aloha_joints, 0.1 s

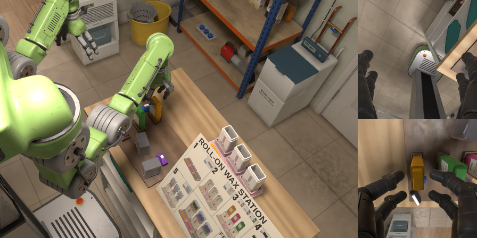R joints -24 1 72 33 130 135 -22, 518 1 154, 0 0 -100, -100 7 0, 36, tips 19 -26 146, 18 26 147, -18 25 146, -18 -26 147. L joints 26 -39 95 60 112 157 -159, 392 348 195, 0 0 -100, 42 -91 0, 126, tips 18 74 147, 18 -74 147, -18 -74 147, -18 74 147. Torso joints 811. Base. Camera 14 -590 1133, 42 38 -82, 77 -63 10
[0.450, -0.679, 1.664, 1.046, 1.951, 2.747, -2.773, 1.00, 0.018, 0.074, 0.147, 0.018, -0.074, 0.147, -0.018, -0.074, 0.147, -0.018, 0.074, 0.147, -0.425, 0.026, 1.249, 0.582, 2.263, 2.356, -0.383, 0.29, 0.019, -0.026, 0.146, 0.018, 0.026, 0.147, -0.018, 0.025, 0.146, -0.018, -0.026, 0.147, 0.811, 0.000, 0.000, 0.000]

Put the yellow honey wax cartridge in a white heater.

[0.449, -0.678, 1.664, 1.046, 1.951, 2.747, -2.772, 1.00, 0.018, 0.074, 0.147, 0.018, -0.074, 0.147, -0.018, -0.074, 0.147, -0.018, 0.074, 0.147, -0.424, 0.021, 1.186, 0.613, 2.305, 2.293, -0.350, 0.29, 0.019, -0.026, 0.147, 0.018, 0.027, 0.146, -0.018, 0.026, 0.146, -0.018, -0.026, 0.147, 0.811, 0.000, 0.000, 0.000]
